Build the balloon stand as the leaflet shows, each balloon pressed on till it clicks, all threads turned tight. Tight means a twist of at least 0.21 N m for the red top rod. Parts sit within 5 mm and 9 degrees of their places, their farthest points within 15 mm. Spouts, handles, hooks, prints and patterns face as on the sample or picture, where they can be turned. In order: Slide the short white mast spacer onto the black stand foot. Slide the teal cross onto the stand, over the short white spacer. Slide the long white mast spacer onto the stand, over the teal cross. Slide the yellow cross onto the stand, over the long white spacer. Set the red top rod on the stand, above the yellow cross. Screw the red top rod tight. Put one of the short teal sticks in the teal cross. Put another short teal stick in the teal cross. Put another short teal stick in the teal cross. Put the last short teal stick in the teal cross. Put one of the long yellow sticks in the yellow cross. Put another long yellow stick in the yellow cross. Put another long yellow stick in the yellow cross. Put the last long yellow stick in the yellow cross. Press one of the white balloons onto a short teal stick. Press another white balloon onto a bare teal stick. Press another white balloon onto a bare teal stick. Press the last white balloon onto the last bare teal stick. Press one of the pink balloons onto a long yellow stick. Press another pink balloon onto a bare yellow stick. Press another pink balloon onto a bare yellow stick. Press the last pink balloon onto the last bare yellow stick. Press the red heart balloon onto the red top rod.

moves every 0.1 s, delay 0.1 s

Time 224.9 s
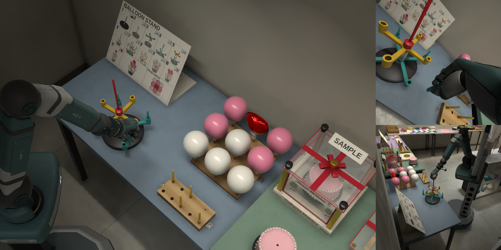C555 R437854489501600496567502574003t515536624i521554625m504554625e387727433

R484520518501494500500
R491520510
R496516504
R498509501
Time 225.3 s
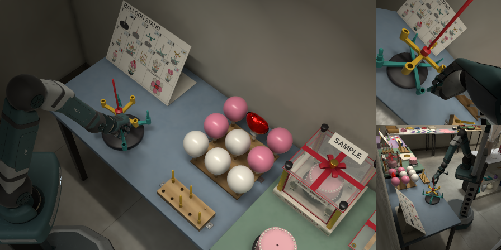C555 R431861495501600497561502579003t515536624i521554625m504554625e390730440

hold
hold
hold
R501504501
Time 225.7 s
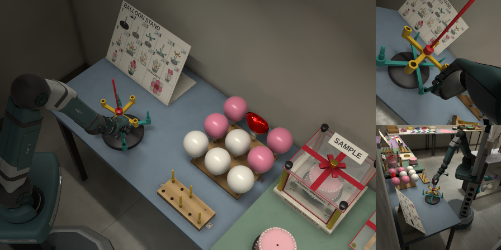C555 R431863495501600497561502579003t515536624i521554625m504554625e391731441

R501508502500499499500
R501508502
R500506501
R500506500
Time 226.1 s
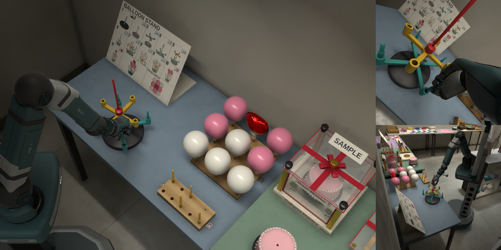C555 R431866496502600497560501580003t515536624i521554625m504554625e392733444

R500506500
R500505500
R500505500
hold
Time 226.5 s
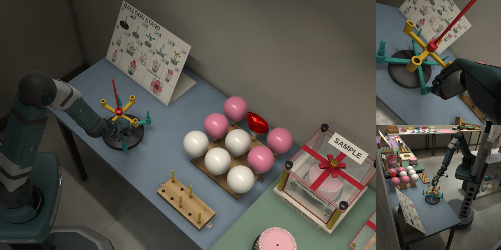C555 R431868496502600498560501580003t515536624i521554625m504554625e394734445

hold
hold
R500504499t502514496i499492497m500494497
R500507499t502515495i499491496m500493497
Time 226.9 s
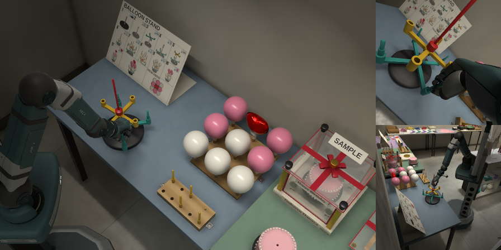C555 R431868496502600498561501580002t515537624i521554625m504554625e394734445

R500509500t502515495
R500509500i500490496
R499509499
R499510499
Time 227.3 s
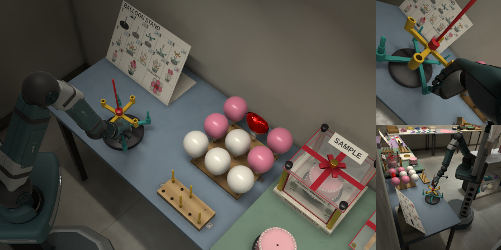C555 R431871496502600498561501580000t516537624i522552624m504553625e396736447

R500510500i499493497
R500509500
R499509500
R499509499
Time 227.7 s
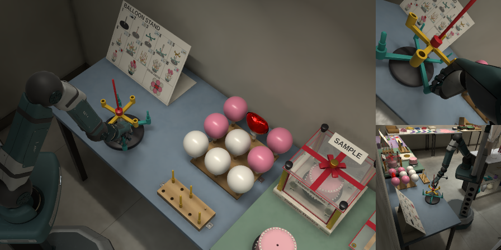C555 R431874496502600498560501580000t516538624i522552624m503553625e397738449

R500507499
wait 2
R499504500t500507498i499497499m501496499
R499503500t499500500i500499500m500499500
R499502499t500498500i500502500m500502500
R499501499t500496500i500504500m500504500
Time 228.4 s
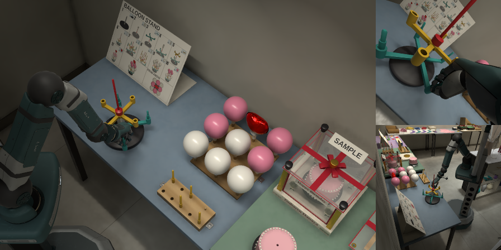C555 R431875496502600498560501580002t516536624i522552625m503554625e398739450

R500496499t500491500i500512500m500512500
R500489500t499491500i500514500m500513499
R500480500t499496500i499511500
R499475500i499504501m501502500
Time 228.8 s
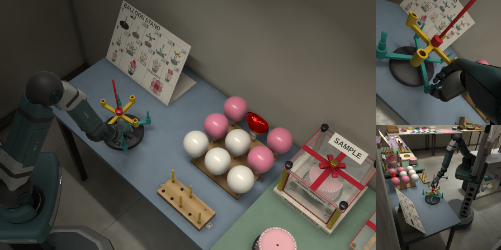C555 R431872496502600497561501580022t516528624i522565624m503566625e395735447

R500477500i500500501
R500485500
R500493500i500499500
Rm500499500
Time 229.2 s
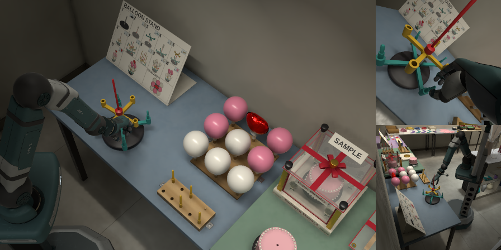C555 R431863496502600498561501580023t515528624i522566625m504567625e391731442

hold
hold
hold
R501494499
R502488498500501500500
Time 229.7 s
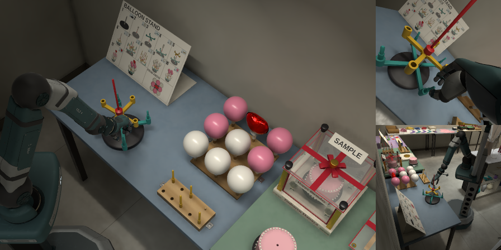C555 R431863496502600497560501580023t515528624i521566625m504566625e390731441

R507486495501503500500
R514486490500505500500
R526490482500508501500
R535496475500512501500
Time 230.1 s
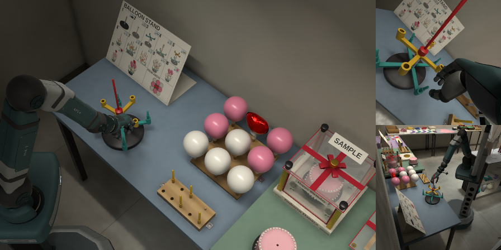C555 R435857493501600498565501576022t515528624i521566625m504566625e389728436

R541501471500513501500
R544503469500514501500
R546503467500514501500
R547503466500513500500
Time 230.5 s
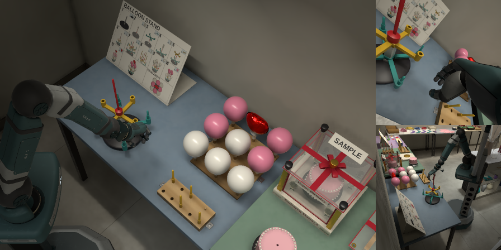C555 R452858481499600498579502562022t515528624i521566625m504566625e397730432

R546504466500513500500
R545504467500512501500
R542507469500511501500
R536511473500509500500
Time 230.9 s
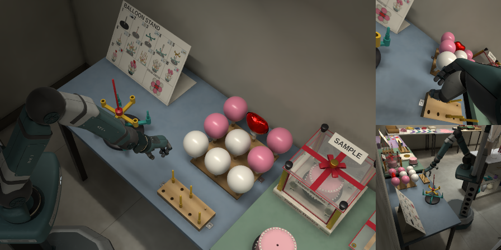C555 R471859468497600498589504546022t515528624i521566625m504566625e406734429

R525516481500506500500
R514519488500503500500
R506523494500501499500
R502525497
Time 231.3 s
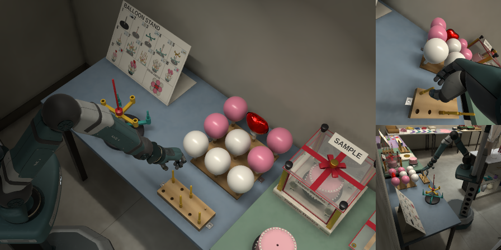C555 R480866461496600499592504539022t515528624i521566625m504566625e414739429

R501526498
R500526499
R500526500
R500526500
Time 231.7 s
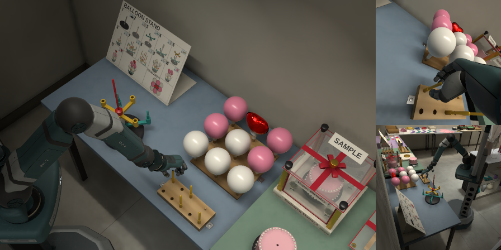C555 R480878461497600498592504539022t515528624i521566625m504566625e421747432

R500522499
R500515499
R500508500
hold
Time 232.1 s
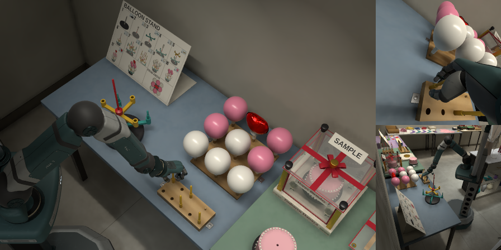C555 R481886461497600498592503539022t515528624i521566625m504566625e425752434

hold
hold
R499499500t500503500i500495500m500496500
R499499501
Ri500495500m500496500
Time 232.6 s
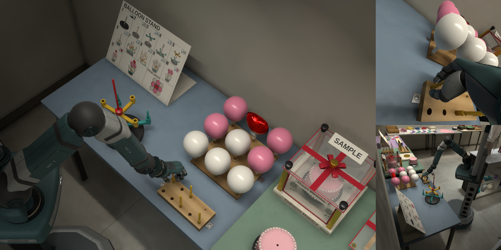C555 R480886461497600499592503539017t515530624i521563625m504563625e425752434

Rt500503500i500495500m500496500
Ri500495500m500496500
Rt500503500i500495500m500496500
Rt499503501i500494500m500496501
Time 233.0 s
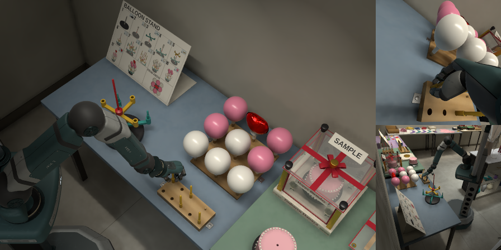C555 R480886461497600499592503539009t516533624i521557626m504558625e425752434

Rt499503501i500494500m500496501
Rt500504500i500499500m500495500
Rt500503499i500497499m500499499
Rt501507498i499495498m500498498
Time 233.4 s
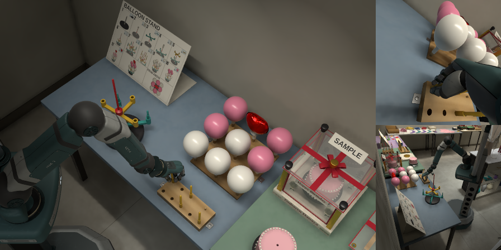C555 R480886461497600499592503539005t515535625i522555626m504555626e425751434

Rt501508497i499493497
hold
Rm500497499
hold
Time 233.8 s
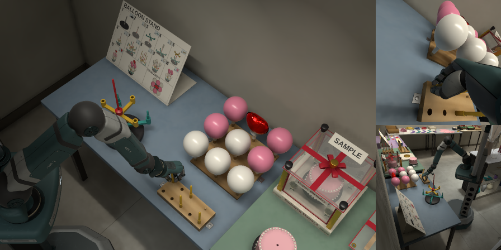C555 R480886461497600499592503539003t515536624i521553625m504556625e425752434

hold
R500494500
R500488500t501508498m500497498
R500482500
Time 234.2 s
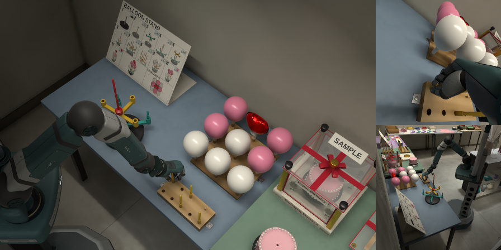C555 R480884461497600499592503539003t515536624i521553625m504555625e424750433

R499477500
R498468500
R495460501i499494498
R489454504500498501500t500509497m501496499
